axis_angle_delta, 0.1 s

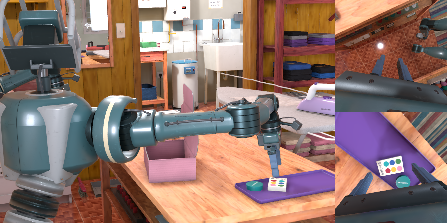R 431 -579 71, 1 -16 -99, -100 -7 0, 108. L 498 229 182, 1 -25 -97, -100 -4 0, 35. Base. Camera -1110 -771 577, 92 33 -20, 34 -94 -3

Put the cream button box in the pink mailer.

right position: 0.4 -0.3 -0.1; rotation: -0.73 -0.35 -0.59 0.9
left position: 0.0 0.0 0.0; rotation: -0.47 -0.82 -0.32 0.1
base: 0.0 0.0 0.0
